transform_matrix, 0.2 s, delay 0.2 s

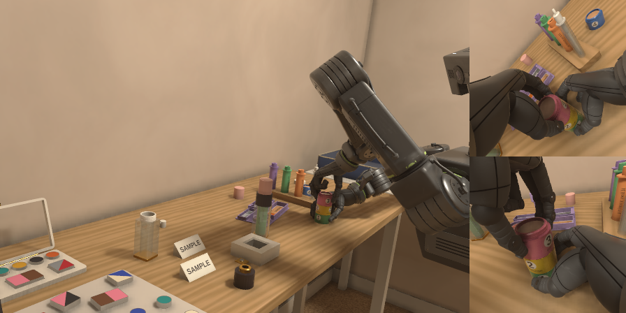R 419 -6 15, -11 78 -62, 99 14 0, 35, tips 14 17 104, 20 64 105, 6 65 105, -8 36 47, -18 35 43. L 419 -4 74, -1 0 -100, -100 -2 1, 34, tips 13 -17 104, 20 -64 105, 5 -64 105, -8 -34 52, -17 -33 47. Base. Camera -162 1094 432, 63 -75 -21, -75 -66 10
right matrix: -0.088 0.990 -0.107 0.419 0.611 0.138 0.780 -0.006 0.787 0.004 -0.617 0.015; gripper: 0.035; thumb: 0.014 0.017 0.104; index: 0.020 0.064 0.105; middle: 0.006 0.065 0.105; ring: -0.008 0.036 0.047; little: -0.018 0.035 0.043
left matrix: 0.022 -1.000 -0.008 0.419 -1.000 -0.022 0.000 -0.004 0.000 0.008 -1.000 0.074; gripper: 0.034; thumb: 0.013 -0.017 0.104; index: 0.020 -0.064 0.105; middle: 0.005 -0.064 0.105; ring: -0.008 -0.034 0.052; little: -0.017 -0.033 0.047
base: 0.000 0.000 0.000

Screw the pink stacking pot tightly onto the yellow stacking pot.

right matrix: -0.082 0.990 -0.110 0.419 0.613 0.138 0.778 -0.005 0.786 -0.004 -0.618 0.013; gripper: 0.020; thumb: 0.016 0.048 0.093; index: 0.018 0.047 0.101; middle: 0.004 0.050 0.102; ring: -0.009 0.036 0.046; little: -0.018 0.034 0.044
left matrix: -0.698 -0.716 -0.004 0.421 -0.716 0.698 0.000 -0.003 0.003 0.003 -1.000 0.075; gripper: 0.020; thumb: 0.015 -0.049 0.092; index: 0.018 -0.046 0.101; middle: 0.005 -0.047 0.099; ring: -0.008 -0.034 0.050; little: -0.017 -0.034 0.045
